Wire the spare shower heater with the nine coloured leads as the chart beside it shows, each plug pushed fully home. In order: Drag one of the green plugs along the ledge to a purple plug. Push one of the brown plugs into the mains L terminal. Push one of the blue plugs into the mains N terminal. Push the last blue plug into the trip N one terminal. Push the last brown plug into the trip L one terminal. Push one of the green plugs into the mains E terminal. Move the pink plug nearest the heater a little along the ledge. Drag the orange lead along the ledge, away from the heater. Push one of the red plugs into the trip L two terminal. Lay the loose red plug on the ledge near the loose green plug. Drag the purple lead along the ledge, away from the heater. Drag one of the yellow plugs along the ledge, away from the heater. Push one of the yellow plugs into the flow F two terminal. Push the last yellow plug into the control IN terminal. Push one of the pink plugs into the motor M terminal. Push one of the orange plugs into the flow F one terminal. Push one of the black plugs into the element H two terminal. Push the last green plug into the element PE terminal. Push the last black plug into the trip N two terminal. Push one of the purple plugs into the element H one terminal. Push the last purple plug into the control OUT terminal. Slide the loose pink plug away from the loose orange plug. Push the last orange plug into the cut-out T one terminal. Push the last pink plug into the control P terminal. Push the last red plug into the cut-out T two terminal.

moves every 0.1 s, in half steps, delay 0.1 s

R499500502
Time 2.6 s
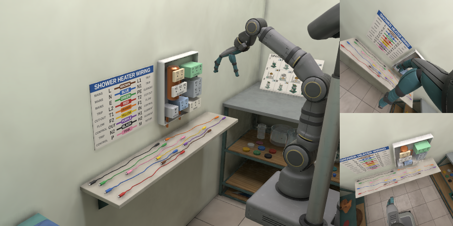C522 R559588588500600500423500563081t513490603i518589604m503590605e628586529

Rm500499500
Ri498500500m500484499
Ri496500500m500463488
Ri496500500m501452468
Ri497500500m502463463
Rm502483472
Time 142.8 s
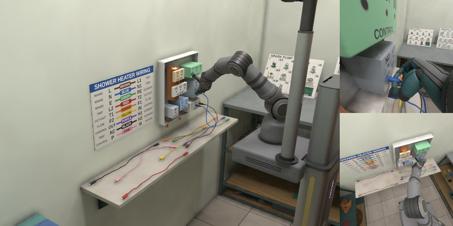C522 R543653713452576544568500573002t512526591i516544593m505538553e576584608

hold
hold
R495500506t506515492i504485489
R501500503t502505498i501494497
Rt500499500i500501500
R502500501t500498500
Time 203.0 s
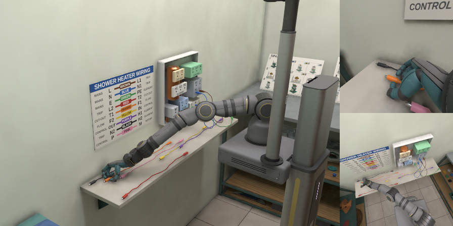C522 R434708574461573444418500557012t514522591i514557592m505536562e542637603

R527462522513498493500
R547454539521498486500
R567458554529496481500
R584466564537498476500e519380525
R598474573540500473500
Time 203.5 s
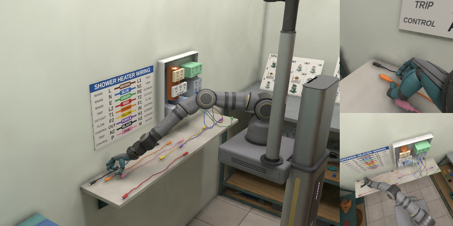C522 R443702581468583455417499556012t514522591i514557592m505536562e542619608

R608478576543502472500
R611484578543504472500
R612486576543504472500
R612488576544506470500
R613490574542508469500
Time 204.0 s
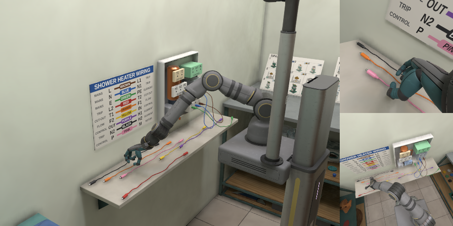C522 R463699596483597481418497557012t514522591i514557592m505536562e549601609

R613490574542508469500
R613490574542508469500
R613490574540508469500
R614490572540510469500
R614490572539512466500
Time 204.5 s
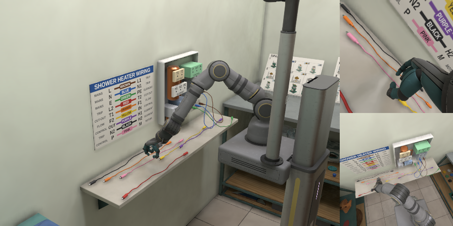C522 R485697611502600508421497561012t514522591i514557592m505536562e555591609

R613490569539512466500
R613490569537512465500
R611490569536512464500
R609492568533512465500
R603494562530512466500
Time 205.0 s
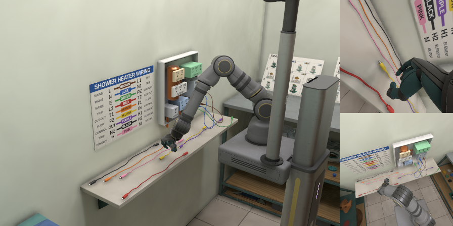C522 R508695625525592531425498566012t514522591i514557592m505536562e559586608

R592500557527510469500
R575510546521508477500
R557520537515506483500
R535518524
R518512513
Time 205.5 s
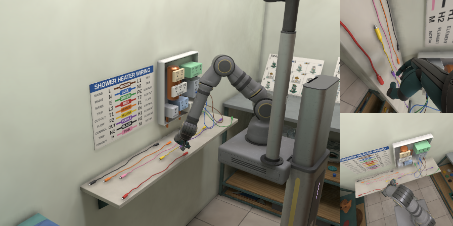C522 R522697634540582541428500570012t514522591i514557592m505536562e558587608

hold
R503502504501500498500
hold
hold
R496518500500492500500
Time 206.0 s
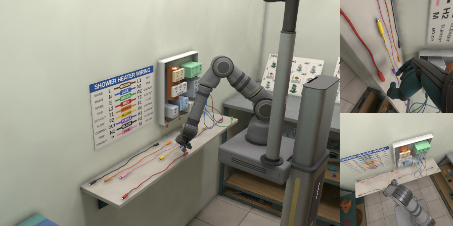C522 R523697634541581542429500570012t514522591i514557592m505536562e558587608

R491536500500486500500
R491548500500482500500
R492546503500484500500
R497540505
R501534507
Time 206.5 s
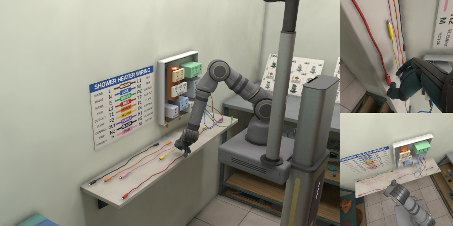C522 R522705635537581546423500563012t514522591i514557592m505536562e554593608

R504524506
R503516504
hold
hold
hold
Rt500502500i500497500
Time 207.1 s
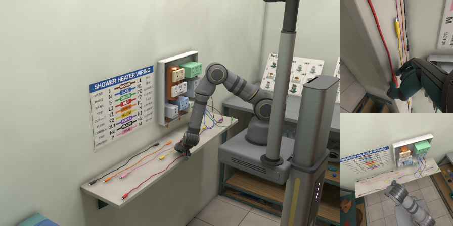C522 R522708635537581546422500563012t514522590i514557592m505536562e552595608

Rt501505500i501495500
hold
Ri501495500
Rt500502500i500495500
Ri500495500
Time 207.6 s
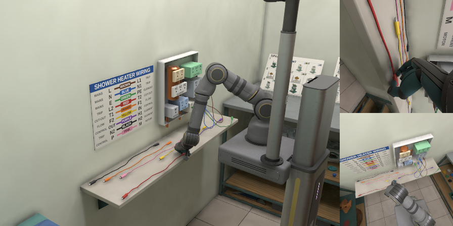C522 R522708635537581546422500563005t515527590i515552592m505536562e552595608

Rt500501500i500495500
Rt500502500i501495500
R502504501t500500499i500498499
Rt501504497i501494497m500500498
Rt501509495i502491494m500500497
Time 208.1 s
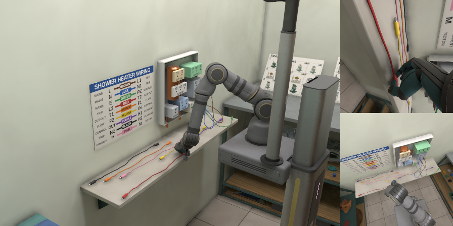C522 R522708635537581546422500563003t514528590i515549591m505536562e552595608

Rt501510495i502490494
Rt501511495i502489494m500500497
hold
Rm500500497
hold
